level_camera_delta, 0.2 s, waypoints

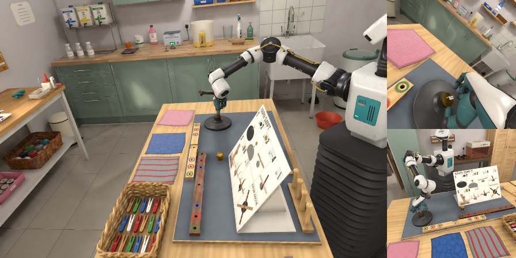R 67 687 1293, -4 100 0, 1 0 100, 29, tips 16 17 107, 16 78 108, 6 43 75, -10 41 66, -22 38 59. Base. Camera 770, -5 51 86, 100 10 0

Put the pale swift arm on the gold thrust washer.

R500470500500500500501t499500500i500501500m500500500r500500500l500500500 B500500500
